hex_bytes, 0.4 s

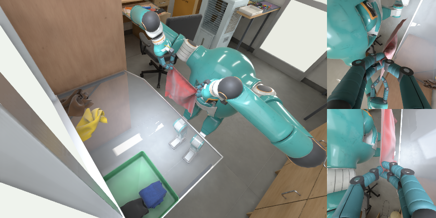R 94 479 668, 47 88 8, -66 41 -62, 0, tips 0 -3 146, 12 8 148, -12 2 146. L 231 481 514, -6 72 69, -67 49 -56, 0, tips 0 4 145, 12 -2 147, -12 0 146. Base. Camera 1574, 9 78 62, 99 -12 0

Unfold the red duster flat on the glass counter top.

79980B9CC88E7A4813FFF8008008008008008008008008008FC82C98E86788F72CFFF800800800800800800800800800800800800
